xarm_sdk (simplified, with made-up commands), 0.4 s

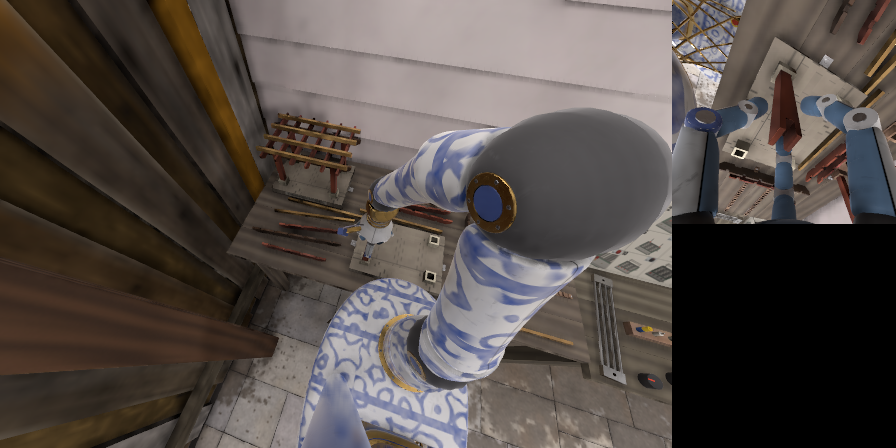R 311 155 188, 1 1 -100, 100 0 1, 38, tips 0 -26 147, 24 13 147, -23 13 147. Base. Camera 3 170 824, 47 14 -87, 29 -96 0
arm.set_servo_cartesian([311.5, 155.4, 188.4, 179.2, -0.4, 89.8])
arm.set_gripper_position(225)
arm.move_thumb(0.0, -26.2, 146.9)
arm.move_index(23.7, 13.2, 147.1)
arm.move_middle(-23.5, 13.4, 146.5)
base.move(0.0, 0.0, 0.0)

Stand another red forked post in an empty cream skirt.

arm.set_servo_cartesian([311.5, 155.5, 198.2, 179.2, -0.4, 89.8])
arm.set_gripper_position(224)
arm.move_index(23.1, 13.3, 147.2)
arm.move_middle(-23.0, 13.6, 146.7)
base.move(-0.1, -0.2, 0.0)
